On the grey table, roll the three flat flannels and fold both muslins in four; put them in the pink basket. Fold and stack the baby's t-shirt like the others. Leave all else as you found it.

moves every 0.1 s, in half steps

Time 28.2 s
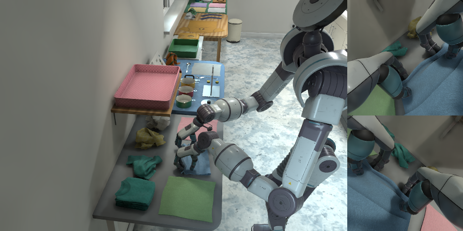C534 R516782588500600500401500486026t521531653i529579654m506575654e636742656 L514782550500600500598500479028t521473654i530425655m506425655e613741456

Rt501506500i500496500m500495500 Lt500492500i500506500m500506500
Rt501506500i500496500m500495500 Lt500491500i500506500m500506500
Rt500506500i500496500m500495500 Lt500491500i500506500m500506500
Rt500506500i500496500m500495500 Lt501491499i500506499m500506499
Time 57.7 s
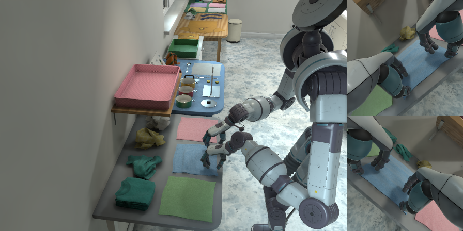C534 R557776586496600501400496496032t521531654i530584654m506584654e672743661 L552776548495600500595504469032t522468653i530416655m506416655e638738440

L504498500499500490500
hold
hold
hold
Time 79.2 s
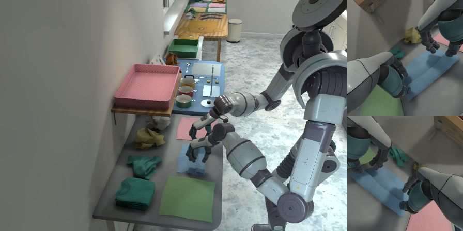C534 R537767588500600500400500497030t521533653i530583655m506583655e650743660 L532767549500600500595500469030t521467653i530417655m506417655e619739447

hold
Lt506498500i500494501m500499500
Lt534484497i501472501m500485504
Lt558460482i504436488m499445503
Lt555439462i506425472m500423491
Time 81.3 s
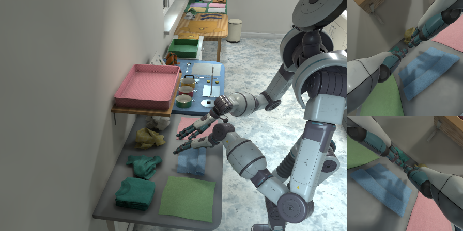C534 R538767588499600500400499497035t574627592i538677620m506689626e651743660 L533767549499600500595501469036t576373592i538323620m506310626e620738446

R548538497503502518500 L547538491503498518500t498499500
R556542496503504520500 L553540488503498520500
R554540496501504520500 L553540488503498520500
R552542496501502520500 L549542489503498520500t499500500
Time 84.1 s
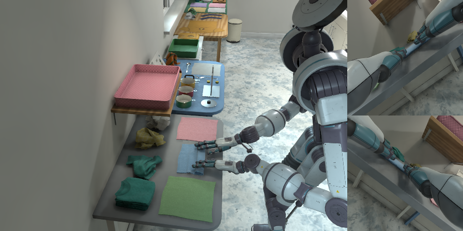C534 R558798587460591506409459502035t573628592i538677619m506689626e697742652 L552797544459591505588541477035t572372592i538323620m506310626e666738443

R472502502e476508500 L472502504e476508508
R470500502e474508500 L470500504e476508508
R472500502e476506500 L472500504e476508506
R482500501e486504501 L484502503e486506505
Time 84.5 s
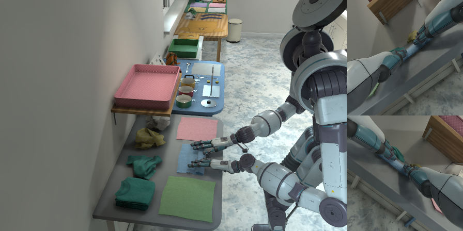C534 R552798588460591506409460502035t573628592i538677619m506689626e692744651 L547798545460591505588540477035t572372592i538323620m506310626e661740445

Re496502500 Le494502502
hold
L500498500
hold
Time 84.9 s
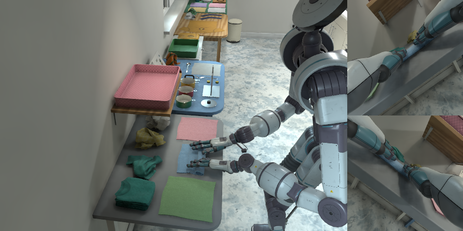C534 R552798588460591506409460502035t573628592i538677619m506689626e691744651 L546797546460591505588541477035t572372592i538323620m506310626e661740445

hold
hold
R498500500 L498502500
hold
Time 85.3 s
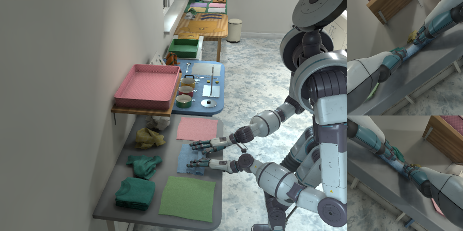C534 R552798588460591506409460502035t573628592i538677619m506689626e691744651 L545798546459591505588541477035t572372592i538323620m506310626e661740445

hold
hold
R526492498500500496500 L526490494500500496500
R552486496498500494500 L551484490500500494500
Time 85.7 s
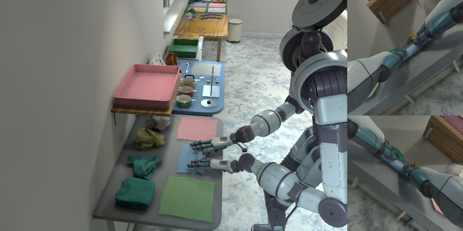C534 R554797587461592506408461502035t573628592i538677619m506689626e692744652 L548797545461592505589539476035t572372592i538323620m506310626e661740444

R560486494e539482513 L559486490500500494500e532480476
R552494494500500498500 L550494493e529486484
R542500495 L540500493e529488488
R536504496 L536506492e532488492
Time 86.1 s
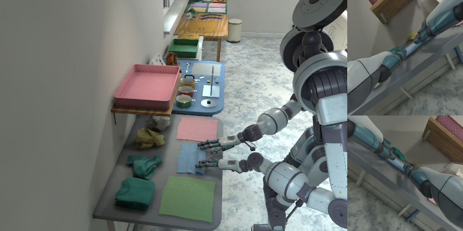C534 R565796586462593505407462502035t573628592i538677619m506689626e700740654 L559796543463593505590537477035t572372592i538323620m506310626e668737440

R522508498 L522506494e520492497
R508510499 L510510499e508498501
R500514500 L500514502e500502504
R498514500 L498514500e498504504
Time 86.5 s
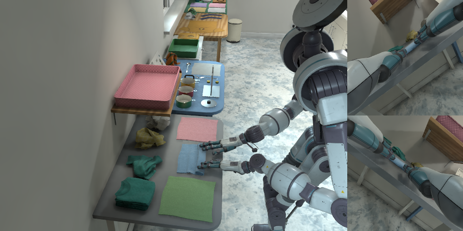C534 R566798586462593505407462502035t573628592i538677619m506689626e702739653 L560798543463593505590537477035t572372592i538323620m506310626e671736440

Le500502502
R502504500
hold
hold
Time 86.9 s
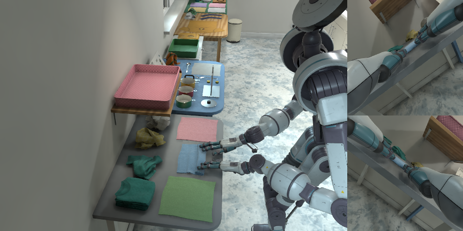C534 R567799586462593505407462502035t573628592i538677619m506689626e702740653 L560798543463593505590537477035t572372592i538323619m506310626e671736441

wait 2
R490500501 L490500503
R480500501 L480502503
R474500504 L474502504500500502500
R474502504 L474502504
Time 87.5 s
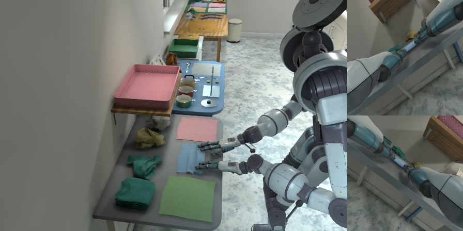C534 R564799587462593505407462502035t573628592i538677619m506689626e700741653 L557799543462592505590538477035t572372592i538323619m506310626e669737442

R474502502500500502500 L476500506
R476502502 L476500506e476508506
R476500502 L476500506e476506506
R474500502 L474502504e478506506
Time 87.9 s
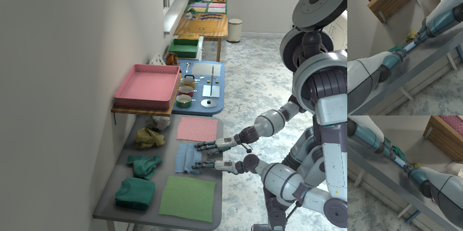C534 R558799587462592505408461502035t573628592i538677619m506689626e696742652 L552799544462592505589538476035t572372592i538323619m506310626e665739443

R474500502 L474500506500500502500e480506507
R476502502500500500500 L476502504
R474498504 L476500504
R478500502 L478502504
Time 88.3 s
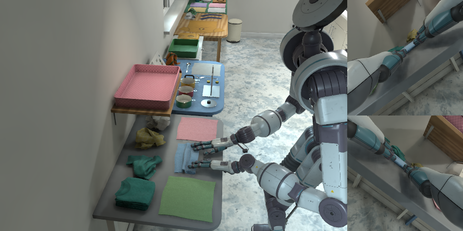C534 R553799587461592506408461502035t573628592i538677619m506689626e692744651 L547799545461592505589539477035t572372592i538323619m506310626e661740444

R486502501 L486500503
hold
L500500500
hold
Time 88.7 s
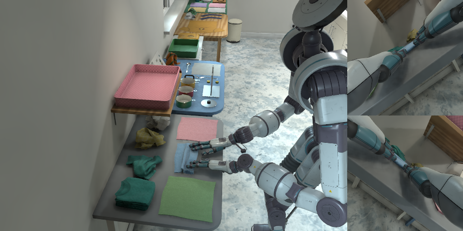C534 R551799588461592505408461502035t573628592i538677619m506689626e690744651 L545799546461592505589539477035t572372592i538323619m506310626e660740445

hold
hold
R500488500 L500488500
R500476500e493498513 L500476500500500498500
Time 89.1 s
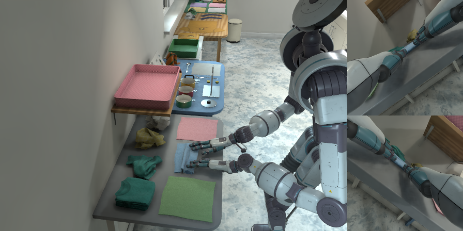C534 R551798588461592505408461502035t573628592i538677619m506689626e690744651 L545797546461592505589539477035t572372592i538323619m506310626e660740445

R496466500500500498500 L496466500
R490464503500500496500 L490464503500500496500
R478456502499500490500 L476454506499500492500
R466450502499498486500 L466450506497502486500e429494485
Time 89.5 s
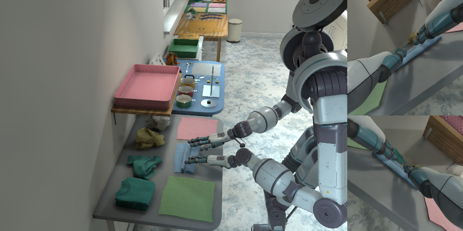C534 R549790588465594505406465502035t573628592i538677619m506689626e686744655 L543789546465593505591535476035t572372592i538323619m506310626e655740443

R456442503499496484500 L457444509497504482500
R450438505499494482500e412496534 L453440509497506482500
R450438505499494480500e406496531 L451438509497506482500
R450436505499496482500e405496523 L451436509497504482500
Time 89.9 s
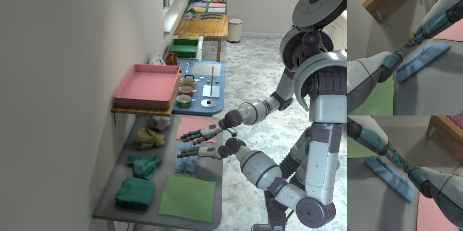C534 R540778589477597504403477498035t573628592i538677619m506689626e669743660 L534777548476597503593524472035t572372592i538323619m506310626e637739441

R450436503497496482500 L451436509497504482500
R454440503497496484500 L455442509497504482500
R468460502499496488500 L468460506
hold
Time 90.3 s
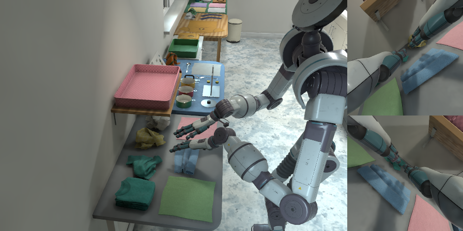C534 R532768589486599503401486496035t573628592i538677619m506689626e653742662 L526768549486599501594514469035t572372592i538323619m506310626e621737444

hold
L502498498500500500500
hold
hold
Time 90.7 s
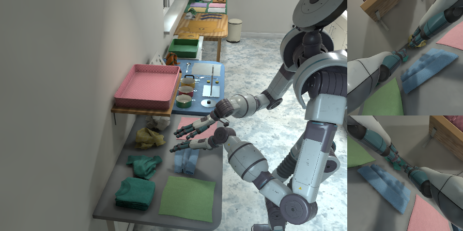C534 R533768589486599502401486496035t573628592i538677619m506689626e653742662 L527768549486599501594514469035t572372592i538323619m506310626e621737444

hold
hold
Lt504502501i499502502
Lt522522514i497512513m500508508
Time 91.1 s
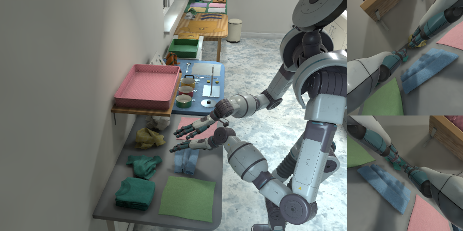C534 R533768589486599502401486496035t573628592i538677619m506689626e653742662 L527768549486599501594514469036t575374593i537324621m506311626e621737444

Lt526557536i495527524m500524519
Lt499590553i494536527m500536522
Lt447606547i495533520m500542516
Lt432583525i497521511m500534510
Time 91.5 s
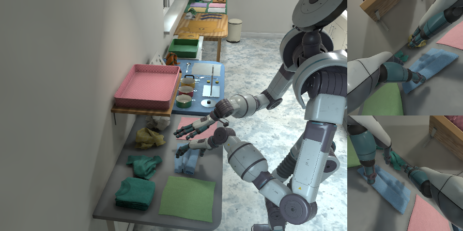C534 R532768589486599502401486496035t573628592i538677619m506689626e653742662 L527768549486599501594514469099t562481654i530365651m506357651e621737444

Lt449543506
Lt479522496
Lt488510497
Rt504498501i500498503m500500501
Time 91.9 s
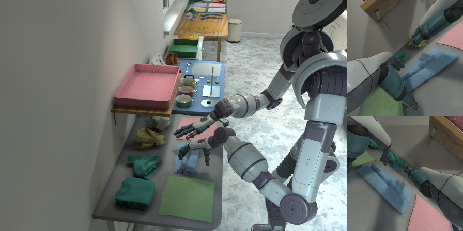C534 R532768589486599502401486496035t573628592i538677619m506689626e653742662 L527768549486599501594514469119t524513652i530371654m506369655e621737444

Rt522478513i497488513m500492508
Rt525444536i495472525m500474521
Rt499411552i494464526m499460522
Rt447394548i495467519m499461516
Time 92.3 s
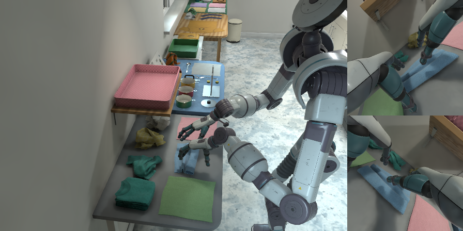C534 R533768589486599502401486496074t590555639i532644647m506654649e653742662 L527768549486599501594514469119t522514652i530371654m506369655e621737444

Rt432416525m500472509
Rt449457506i499491504m500482504
Rt479478496
Rt488490497
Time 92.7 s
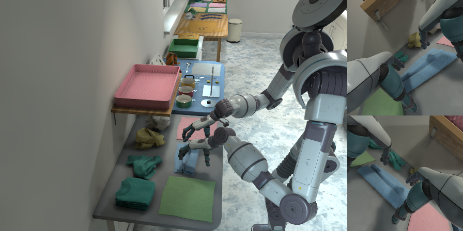C534 R532768589486599502401486496119t528490653i530630653m506631654e653742662 L527768549486599501594514469119t522514652i530371654m506369655e621737444

Rt493498499i500496501m500498500 Lt500499500i500501500m500501500
Rt495506501i500493501m500496500 Lt500496501i500504501m500505500
Rt498510501i500491501m500492500 Lt500493502i500507501m500508500
Rt499511500i500491500m500490500 Lt500491501i500506499m500510500
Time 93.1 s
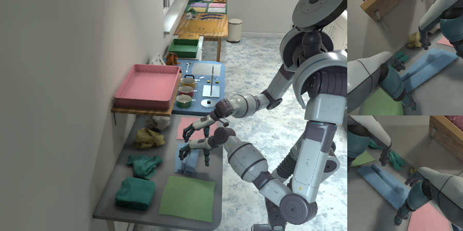C534 R532768589486599502401486496107t521495653i530621655m506624654e653742662 L527768549486599501594514469110t522509653i530381657m506376655e621737444

Rt500509500i500490500m500490500 Lt500489500i500504498m500510500
Ri500490500m500490500 Lt500489500i500503498m500511500
Ri500490500m500490500 Lt499490500i500504499m500511500
Rt500500498i500495500m500495500 Lt499495500i500507500m500510500
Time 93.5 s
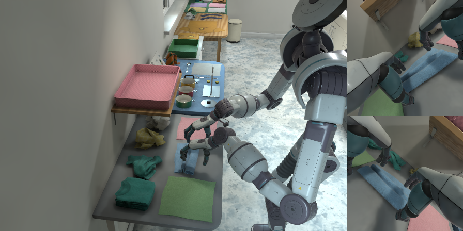C534 R532768589486599502401486496086t522503654i530608655m506611654e653742662 L527768549486599502594514469086t521495653i530387655m506390655e621737444

Rt500504499i500497500m500495500 Lt500496500i500505500m499505500
Rm500495500 Lt500497500i500505500m499503500
Rt500505500 Lt500497500i500504500m500501500
Rt500504500i500497500m500499500 Lt500496500m500502500
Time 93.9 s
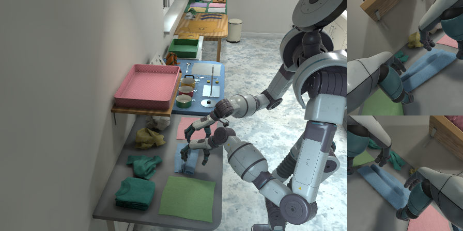C534 R532768589486599502401486496078t522508653i530606655m506606654e653742662 L527768549486599501594514469077t521491653i529393655m506394655e621737444

Rt500501500i501500500m500499500 Lt500501500i500501500m500501500
Rt500501500i500501500m500501500 Lt500501500
Rt500501500i500501500m500499500 Lt500499500i500501500m500499500
hold
Lt500499500
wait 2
R500504500500500502500t500503500i500498500m500498500 L500504502500500502500t500498500i500502500m500503500
R500506500t500507500i500494500m500494500 L498506502t500495500i500506500m500506500
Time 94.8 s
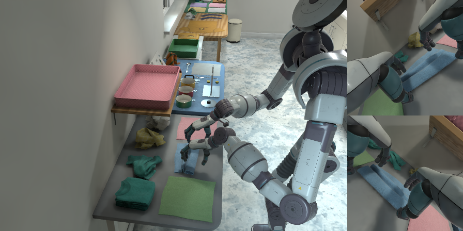C534 R532768589486599502401486496074t522510653i530605655m506605654e653742662 L527768549485599502594514469075t521490653i529395655m506395655e621738444

R502510500500500504500t500509500i500491500m500491500 L498508502500500504500t500492500i500509500m500509500
R502508500t500511500i500490500m500490500 L494508502t500490500i500510500m500510500
R502510498500500504500t499511500i500490500m500489500 L496510502500500504500t500490500i500510500m500511500
R500506498500500504500t499510500i500490500m500489500 L496508502t500490500i500511500m500511500
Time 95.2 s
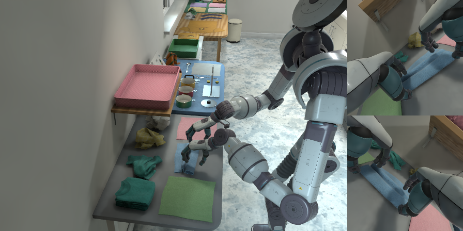C534 R533770589483599503401484496050t522523653i530593655m506593655e655743662 L526770550483599502594516469052t521479653i529407655m506407655e622738445

R500508498500500504500t500509500i500489500m500490500 L498510502500500504500t500490500i500511500m500511500
R502508500t500508500i500494500m500495500 L496508502t500490500i500505500m500505500
R502510498500500504500t500502500i500496500m500497500 L498510502500500504500t500497500i500504500m500503500
R502510498t500503500i500498500 L496508502t500497500
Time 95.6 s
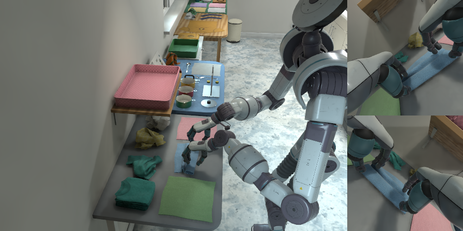C534 R533772589481598503402481496031t521532653i530584655m506584655e657743661 L525772550481598502593519470031t522468654i529416655m506416655e623739445

R502510498500500504500t500504499i500495499m500497499 L498510502502500504500t500496499i500504499m500503499
R500506500t500501500i500499500m500499500 L496506502t500499500i501500500m500501500
R500506500 L498506502500500502500t500499500
R500502500t500499500 L498502502
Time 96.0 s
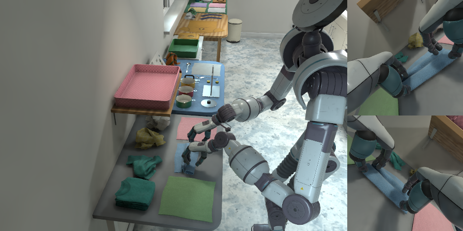C534 R533773589479598503402479496027t521534653i530581655m506582654e658743661 L524773551479598503593521470028t522467653i530418655m506418655e625739445

hold
hold
R500508500 L500508498
R500516500 L500516498
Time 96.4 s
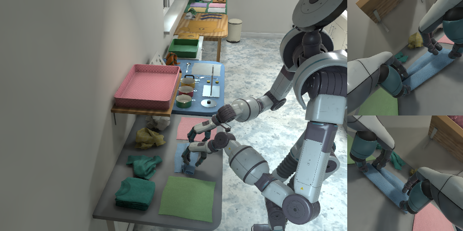C534 R533774589479598503402480496028t521534653i530582655m506582655e658743661 L524774551479598502593521470028t522466653i530418655m506418655e625739446

R500522500 L500520500
R500520500 L500518502
R500520500 L500520500e502498496
R502520500 L502520500
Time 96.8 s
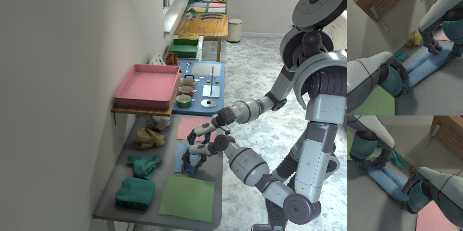C534 R533779589479598503402480496028t521534653i530582655m506582655e660744660 L524778551479598502593521470028t522466653i530418655m506418655e626740446

R500520500 L500520500
R500518500 L502520500
R500510500 L500512500
hold
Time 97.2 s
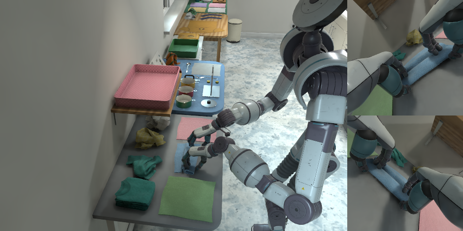C534 R533781588479598503402479496028t521534653i530582655m506582654e661744660 L524781551479598503593521470028t521466653i530417655m506418655e626740446

Lt500501500i499500500
Rt500500501m500501500 Lt500501500
Ri500498500m500498500 Lt500499500i500502500m500502500
Rt500504500i500494500m500495500 Lt500496500i500505500m500506500
Rt500505500 Li500505500
Rt500505500i500494500m500495500 Lt500496500i500506500m500506500
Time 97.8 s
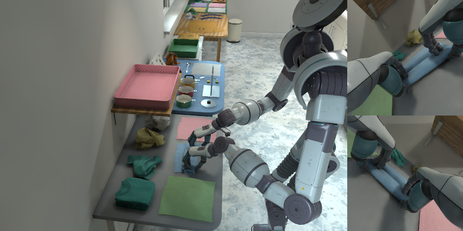C534 R533781588479598503402480496020t521537653i530578655m506578655e661744660 L525781551479598503593521470021t521463653i530421655m506422655e626740446

Rt500504500i500494500m500495500 Lt500496500i500506500m500506500
Rt500505500i500493500m500495500 Lt500496500i500506499m500506499
Rt500505500i500493499m500495500 Lt500496500i500507499m500506499
Rt500505500i500492499m500494500 Lt500495500i500506500m500506500
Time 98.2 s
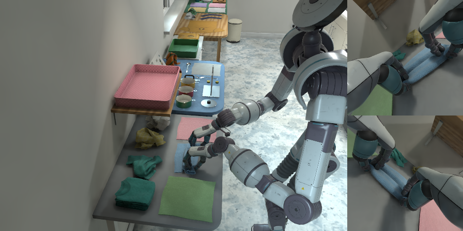C534 R533781588479598503402479496010t522542654i530572655m506573655e661744660 L524781551479598503593521470011t522459653i530427655m506428655e626740446

Rt500506499i500492499m500494499 Lt500495500i500505500m500506500
Rt500507499i500493499m500494499 Lt500494499i500507499m500507499
Ri500493499m500494499 Lt500498499i500507499m500503498
Rt499501499i500497499m500494499 Lt501487496i500511496m501506497
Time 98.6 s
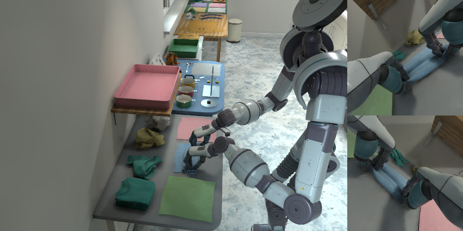C534 R533781588479598503402479496003t522544654i530567656m506568655e661744660 L524781551479598503593521470007t522458654i530430656m505432655e626740446

Rt499503499i500495498m500498499 Lt502474491i499517493m501509496
Rt501515496i499488496m500495498 Lt503466487i499522490m501511495
Rt502527491i499481493m501492496 Lt504468487
R500504502t503534486i498476489m501489494 Lt504469487m500509496
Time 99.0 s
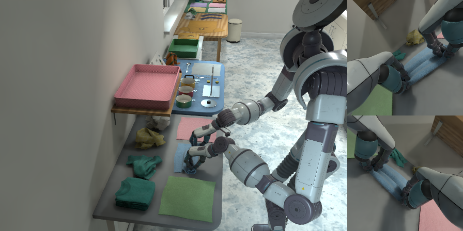C534 R533781588479598503402479496000t522545654i531565656m506566655e661744660 L524781551479598503593521470000t522455653i532435654m506436653e626740446

Rt503534486i498476489m501489494 Lt504469487
Lt503468487m501509496
Li496519492
hold
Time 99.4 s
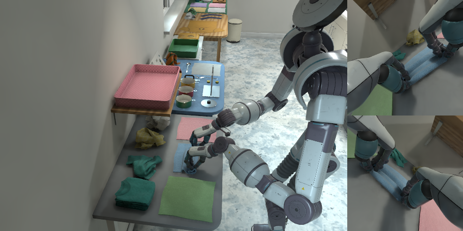C534 R533781588479598503402479496000t522547653i530566656m506565654e661744660 L524781551479598503593521470000t523454653i534435654m506437653e626740446

hold
Lt502467486m500509495
R500504502 L502506500m500509496
R508502499 L512504497500502498500
R516500499500500496500 L520502497500502496500
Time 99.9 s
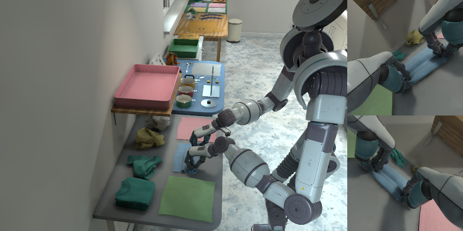C534 R533781588479598503402479496000t522547653i530566656m506565654e661744660 L525781551479598503593521470000t523454653i536436654m506438653e627740446

R520498499500500494500e503496508 L526500494498500494500i493518492
R522498498500500494500e503496508 L528500496498500494500
R524500496e510498505 L532500496
R528502496e518498503 L534502494500500496500i493519491m501508496
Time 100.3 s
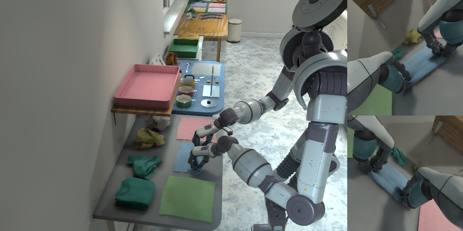C534 R538781588482598502402482496000t522547653i530566656m506565654e663743661 L530780550482598502593518469000t523455654i535436654m506439653e629739444

R532500496500500498500e520498503 L536502494
R532502496500500496500e520496503 L536502494500500496500t502466486
R530502496e520498503 L536502494i491517492
R530500496e520496503 L534502494
